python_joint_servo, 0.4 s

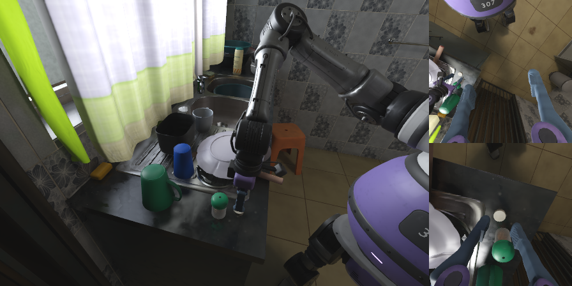R joints -47 134 28 112 110 -56 90, 442 -316 61, 0 0 -100, 72 69 0, 41. L joints 132 10 -92 86 -49 97 -102, 377 -8 355, 0 0 -100, 0 100 0, 100. Torso joints 260. Camera 693 -64 510, -42 -68 -60, -87 50 4
right.servo_j([-0.814, 2.342, 0.496, 1.960, 1.921, -0.979, 1.577])
right.gripper.move(0.041)
left.servo_j([2.297, 0.175, -1.612, 1.503, -0.860, 1.699, -1.779])
left.gripper.move(0.100)
torso.move(0.260)

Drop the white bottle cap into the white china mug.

right.servo_j([-0.883, 2.359, 0.481, 1.948, 1.877, -0.912, 1.601])
